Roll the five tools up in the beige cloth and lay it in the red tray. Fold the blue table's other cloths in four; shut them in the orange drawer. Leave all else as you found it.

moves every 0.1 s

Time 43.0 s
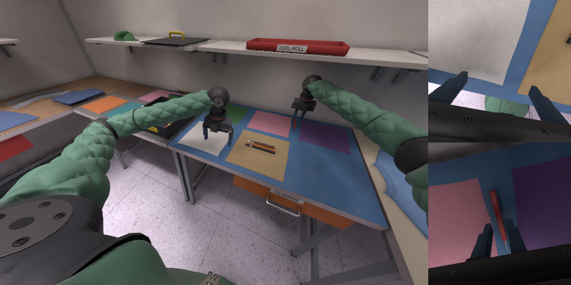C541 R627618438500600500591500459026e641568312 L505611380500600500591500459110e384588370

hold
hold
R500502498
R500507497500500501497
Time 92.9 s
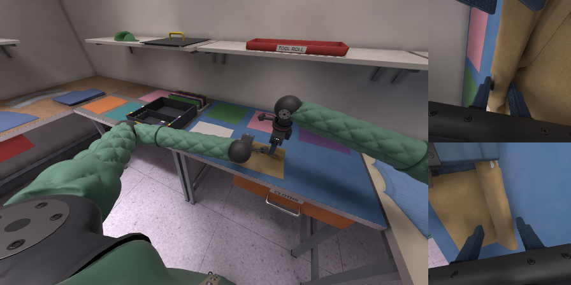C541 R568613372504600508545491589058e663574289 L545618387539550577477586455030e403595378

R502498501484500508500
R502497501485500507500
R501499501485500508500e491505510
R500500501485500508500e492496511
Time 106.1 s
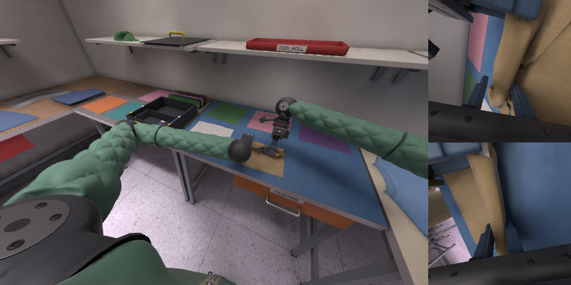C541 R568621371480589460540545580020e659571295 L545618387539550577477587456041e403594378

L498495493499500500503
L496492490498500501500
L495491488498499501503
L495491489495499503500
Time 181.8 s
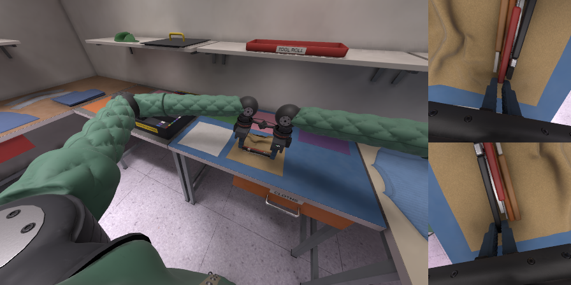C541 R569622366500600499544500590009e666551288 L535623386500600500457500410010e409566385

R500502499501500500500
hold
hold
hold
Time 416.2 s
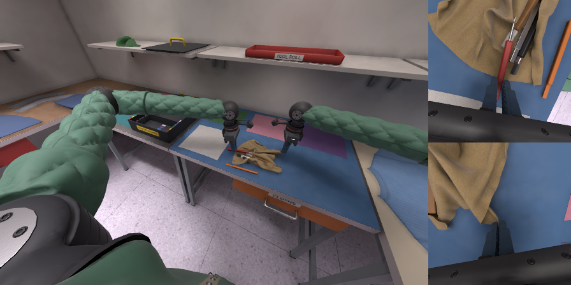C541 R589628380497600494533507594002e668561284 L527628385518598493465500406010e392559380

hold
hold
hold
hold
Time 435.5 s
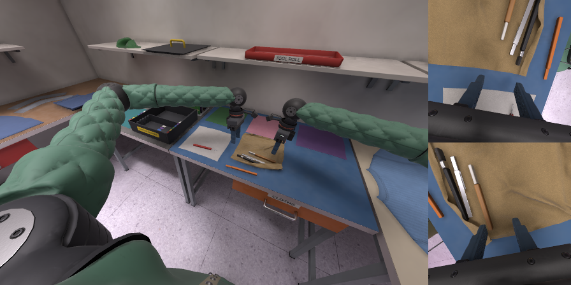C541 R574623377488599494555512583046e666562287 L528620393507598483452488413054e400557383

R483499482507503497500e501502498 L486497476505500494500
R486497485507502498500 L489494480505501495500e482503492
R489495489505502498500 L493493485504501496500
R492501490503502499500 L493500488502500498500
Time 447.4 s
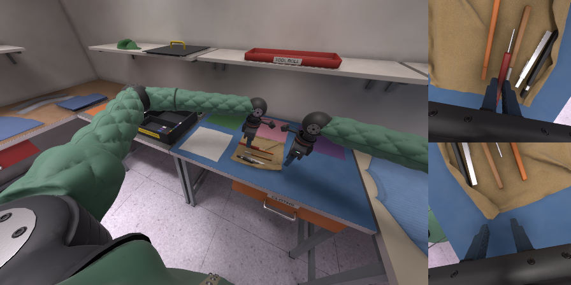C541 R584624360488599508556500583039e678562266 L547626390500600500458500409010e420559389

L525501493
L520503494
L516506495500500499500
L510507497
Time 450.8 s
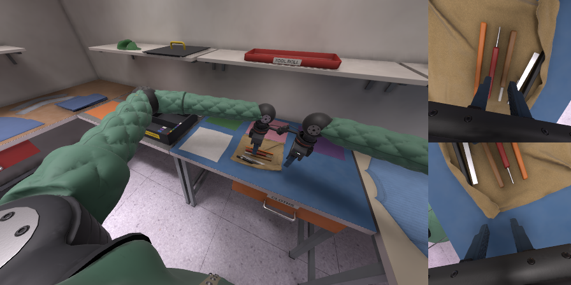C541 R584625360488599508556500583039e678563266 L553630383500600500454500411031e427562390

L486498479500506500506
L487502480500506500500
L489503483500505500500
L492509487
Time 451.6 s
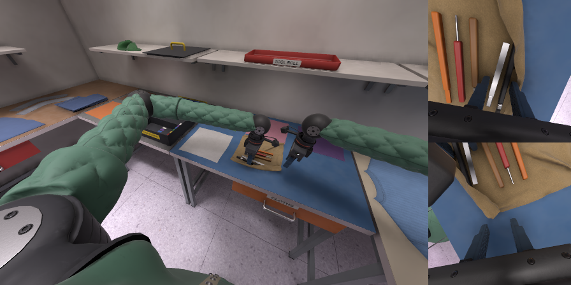C541 R584625360488599508556500583039e679563266 L547637373500600500446500416037e422566389

hold
hold
L499498500500501500487
hold
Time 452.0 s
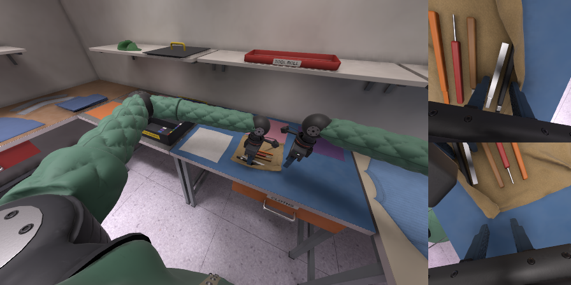C541 R584625360488599508556500583039e679563266 L547637373500600500446500416033e422567389

L499498499500500500500
L500499499
L500499499
L499499499500500500476
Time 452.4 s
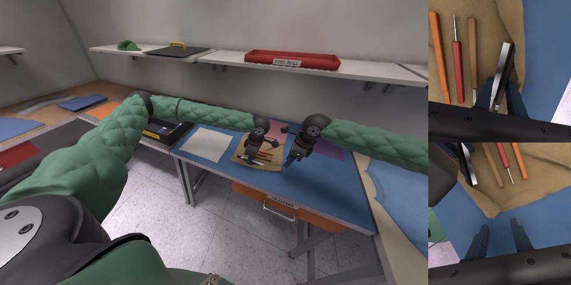C541 R584625360488599508556500583039e679563266 L547637373500600500446500416024e423567389

hold
hold
hold
L504497501
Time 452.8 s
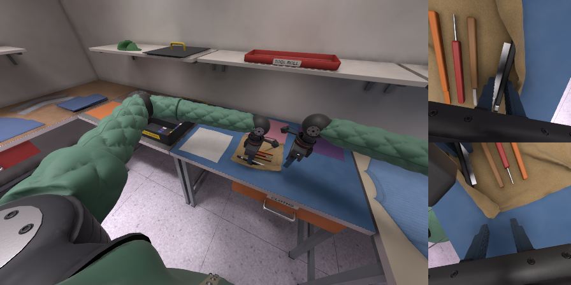C541 R584625360488599508556500583039e679563266 L547637373500600500446500416019e422567389

L509495502500499500500
L511496502500496500500
L509498501500493500500
L507500500500492500500
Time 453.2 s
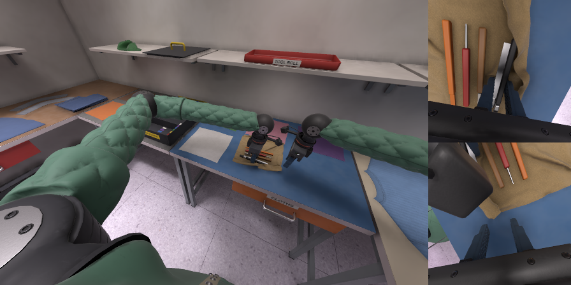C541 R584625360488599508556500583039e678563266 L551636374500600500452499412019e426567389

L506501500500493499500
L505500500500495499500
L503500499500496500510
L501499499501498500506
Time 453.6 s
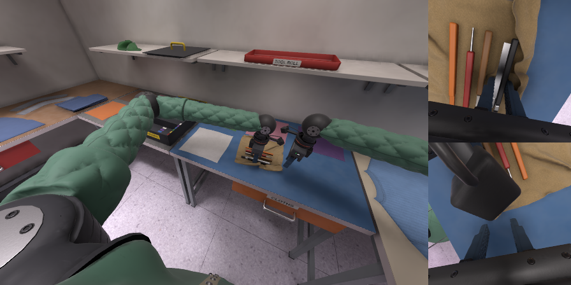C541 R584625360488599508556500583039e679563266 L553637374500600500458500409019e428568390

hold
L499499500500500500500
hold
hold
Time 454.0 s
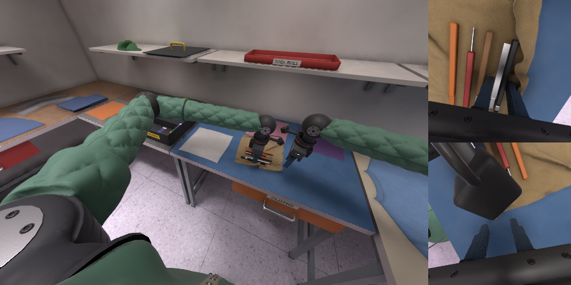C541 R584625360488599508556500583039e679563266 L553637374500600500458500409025e429568390

L499498499
L499495499
L499492499500500500503
L500488500
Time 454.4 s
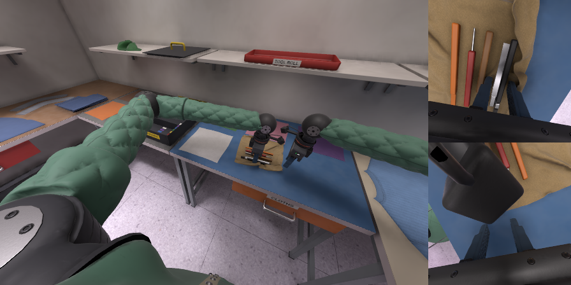C541 R584625360488599508556500583039e679563266 L553635374500600500458500409028e428567390

L500486501500500500522
L501487504
L503490508500500500527
L505493511
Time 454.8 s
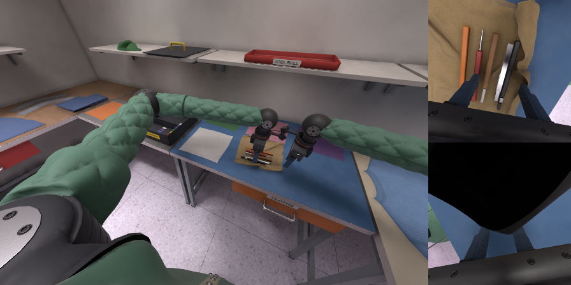C541 R584625360488599508556500583039e679563266 L554631377500600500458500409076e429565390

L506495512500500500532
L506498511e509499501
L506501511500500500509
L504505507
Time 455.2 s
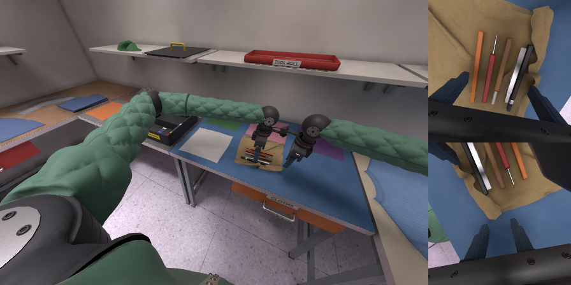C541 R584626360488599508556500583039e678563266 L557632382500600499458499409106e431564390

L502509503
L500510501
L499510500
L499508500
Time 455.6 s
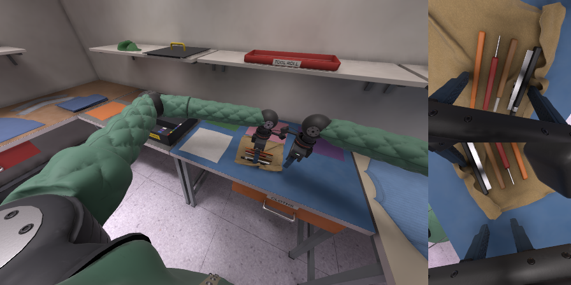C541 R584626360488599508556500583039e678564266 L557636382500600499458499409106e432567390

L499505499
L499502499
hold
L499499500501500499484
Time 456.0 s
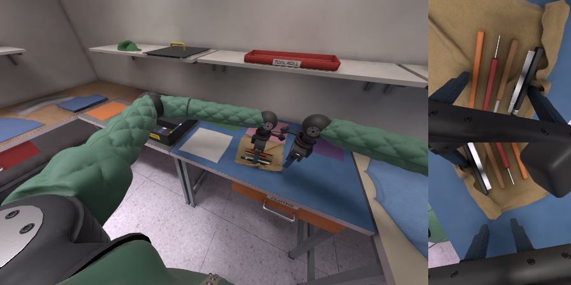C541 R584626360488599508556500583039e678563266 L557638382500600500458500409106e432568390

hold
L499498499500500500500
hold
hold
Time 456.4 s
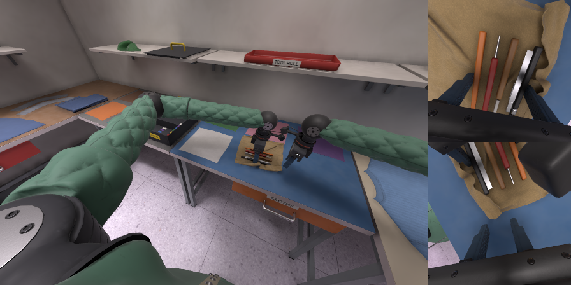C541 R584626360488599508556500583039e678563266 L557637382500600500458500409090e432568390

L500499499500500500484
hold
L499499500500500500490
L499499500500500500490
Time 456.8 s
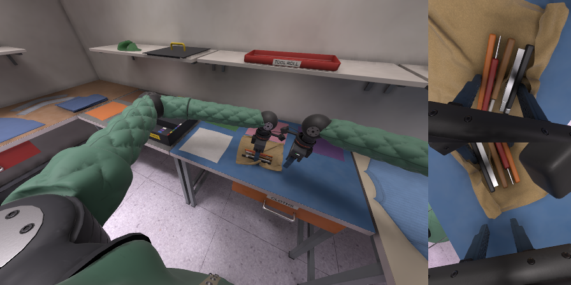C541 R584626360488599508556500583039e678563266 L557637382500600500458500409064e432568390

L499499500500500500483
hold
hold
hold
hold
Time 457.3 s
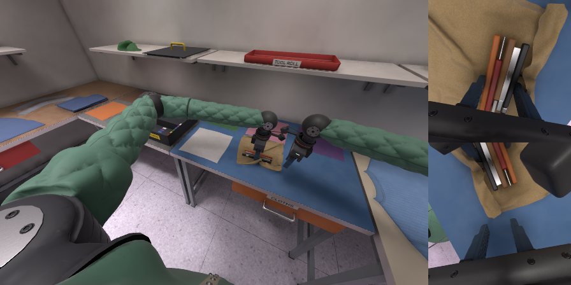C541 R584626360488599508556500583039e678564266 L557637382500600500458500409051e432568390

L499499499500500500495
hold
hold
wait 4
L499499499501500500510
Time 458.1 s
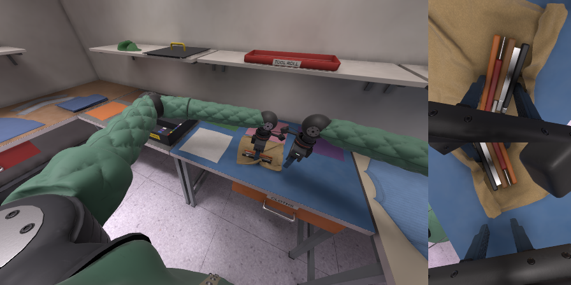C541 R584626360488599508556500583039e678564266 L557638382500600499458499409050e432568390

L499499499501500500508
hold
hold
L500499499500500500497
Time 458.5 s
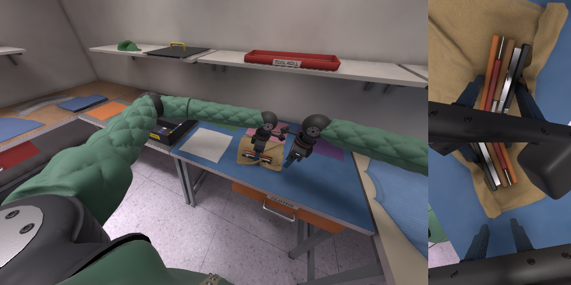C541 R584626360488599508556500583039e678563266 L557638382500600500458500409058e432568390

L500499499500500499490
hold
L498494500500500500507
L498486500500500500506
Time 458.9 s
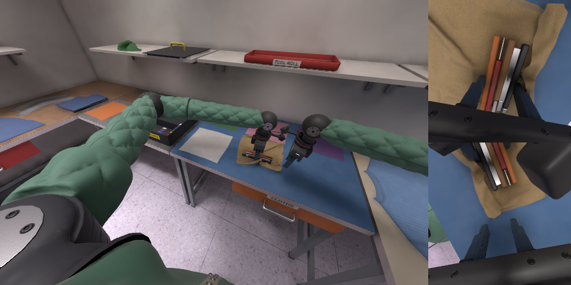C541 R584626360488599508556500583039e678563266 L557637382500600500458500409051e432568390

L493480500
L484479499499500499500
L475484498499501498500e474495497
L468491498498501497497e466498495
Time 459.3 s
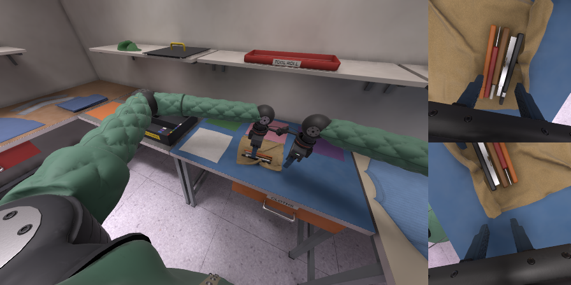C541 R584626360488599508556500583039e678563266 L551630382502600499458500409057e424564389

L464495498498501496500e461501492
L463497497498500496500
L464495497498500496500
L463497497498501497497
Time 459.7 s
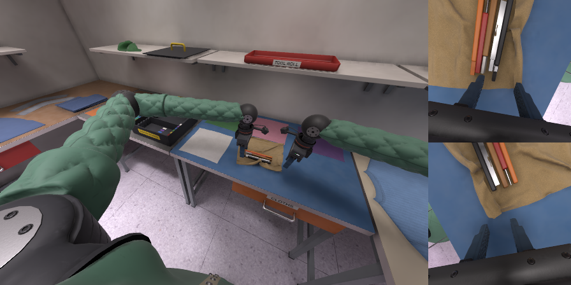C541 R584626360488599508556500583039e679564266 L537629381507600497457500410054e407565385

L466496498498501497500
L469496497498501497500
L475497497
L482497498499500498500
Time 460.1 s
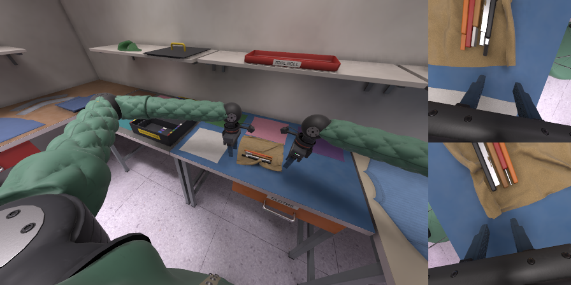C541 R584626360488599508556500583039e679564266 L524628380511599494456500410051e392565379

L490498499
hold
L500498499
hold
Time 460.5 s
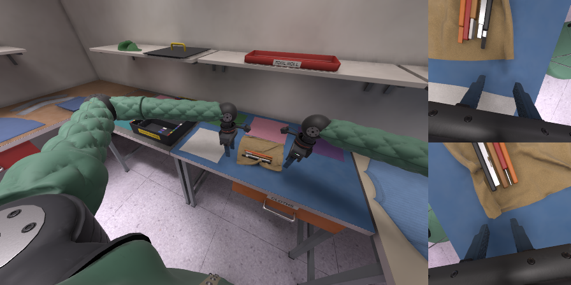C541 R584626360488599508556500583039e679564266 L521628380513599494456500410051e388565378

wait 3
L501498499
hold
hold
L501499499500500500496
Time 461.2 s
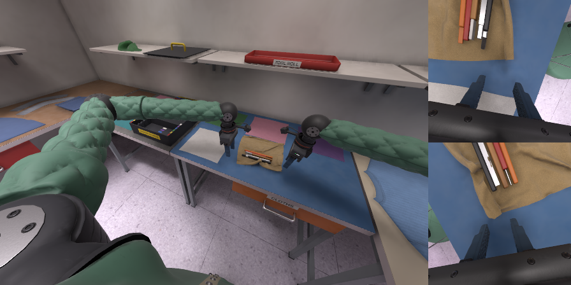C541 R584626360488599508556500583039e679564266 L521627380513599494456500410051e389565378

R499500500500499499500 L502500498500499501500
R498501500499497498496 L505501496500497502490
R496503501498495497500 L508502495501495504500e518499508
R495504502498494497492 L510504494501493505494e521499510
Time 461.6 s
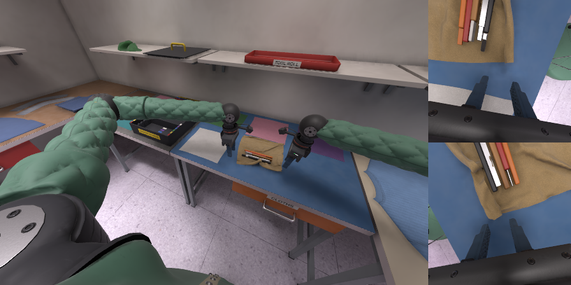C541 R583627361490599506553500585035e678564268 L523629379510599494460499409041e392565380

R495504502498494496500 L510504493500493505500
R496505501498494496497 L510504492500493505493
R495503502498494496500 L510502493500493504500
R495505501498493496496 L510504493500493504494
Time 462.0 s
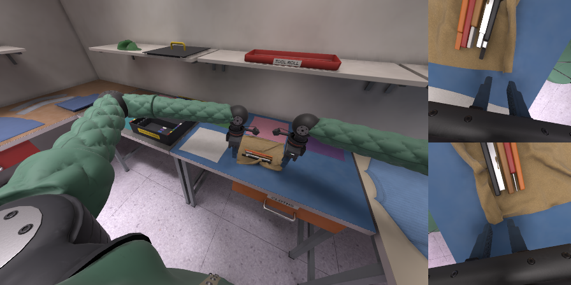C541 R581629362496600502545500589028e675563274 L527630377504600495470496405028e400564383

R495505501499493496500 L510505493500493505500
R495506502499494497500 L510506494500493505500
R496510501 L508510495
R497513501 L506512496
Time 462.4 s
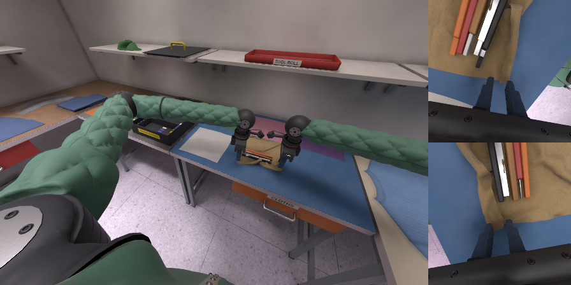C541 R579632363500600500538500593024e672564278 L531633375498600495479495402022e407566385

R498511500 L504511497
R498507499 L502508498501500500497
R499502499500500500497 L501503499501500500497
R499500499500500500509 L500500498500500500500
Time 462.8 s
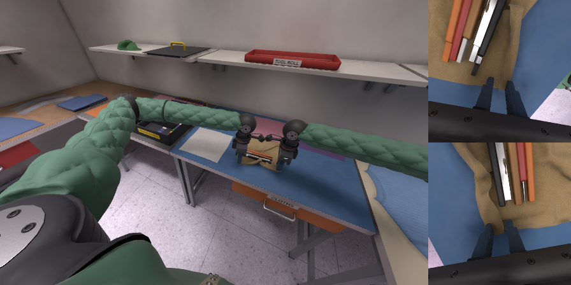C541 R578636363500600500538500593024e671566279 L533637374498600496479495402019e409568385

hold
hold
hold
hold
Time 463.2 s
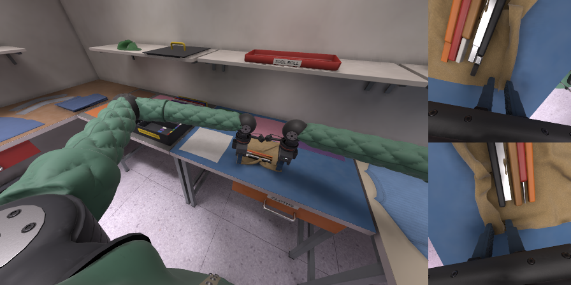C541 R578636363500600500538500593023e671566279 L532637374498600495479495402019e409568385

hold
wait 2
R501499499
hold
hold
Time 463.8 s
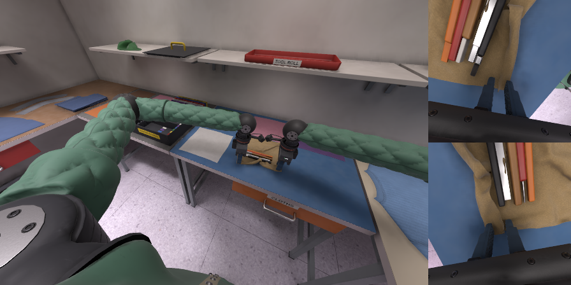C541 R579636363500600500538500593023e671566279 L532637374498600495479495402019e409568385

hold
R500498498500500500495 L500499499500500500497
R499498497500500500490 L500499498500500500491
L499499497
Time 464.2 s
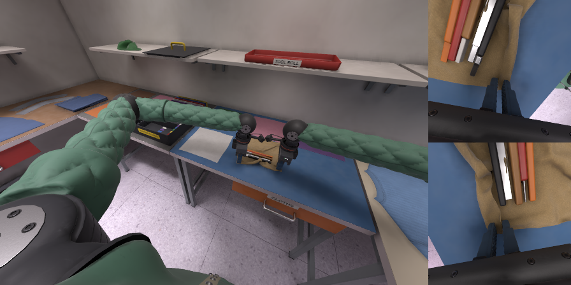C541 R578636362499600500538500592013e672566278 L532637374498600495479495402010e409568385

R499499497500500500497 L499498497500500500497
R499499497 L500498497
R499499497500500500497 L500499497
R499499497 L500499497
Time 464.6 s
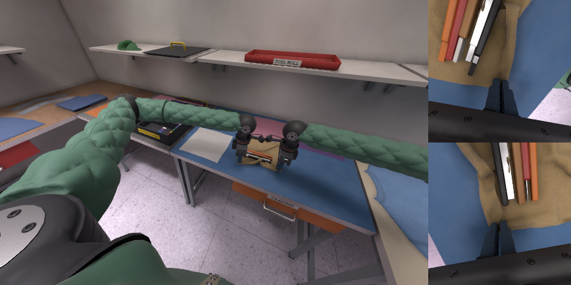C541 R578636362499600500538500592006e672566278 L532637373498600495479495402003e409568385

L499499497500500500495
R499498497 L499498497
R499498497 L499499497
R499498498500500500490
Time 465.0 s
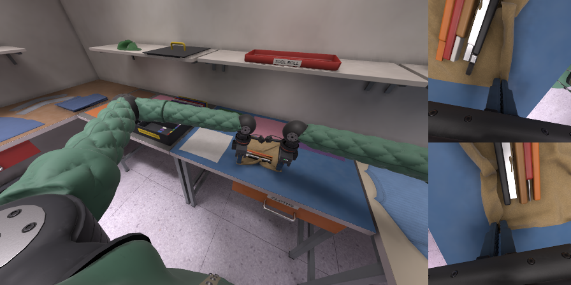C541 R578636361500600500538500592003e672566278 L532637372498600495479495402002e408568385

L500499498
R500499499
hold
L500498499
R500496498 L499496500501502500500
R500492497501501500500 L498493501501505500500
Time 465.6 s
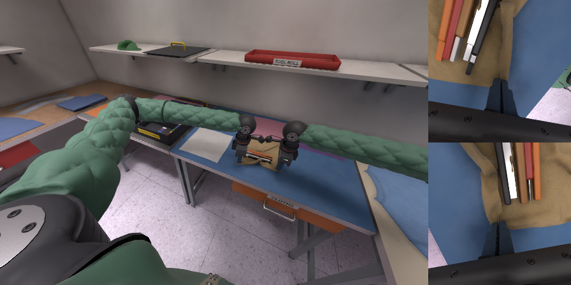C541 R578636361499600500538501593003e672566278 L532637372498600495477495403002e408568385

R501488496501503500500e500494501 L497489501502508499500e499493500
R501486495500503499500 L496486502502509499500
R501485495500503500500 L495486502502510499500
R501486496500503500500 L495487503502510499500
